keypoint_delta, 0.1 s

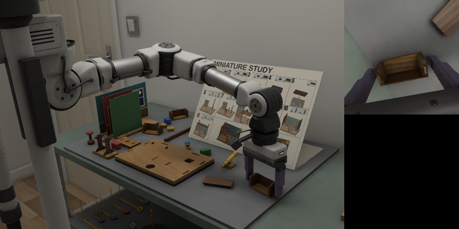R 207 510 869, 0 100 0, -54 0 84, 94. Base. Camera 543, -2 33 94, 100 7 0

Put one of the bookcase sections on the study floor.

R500500500479500533521500467 B500500500
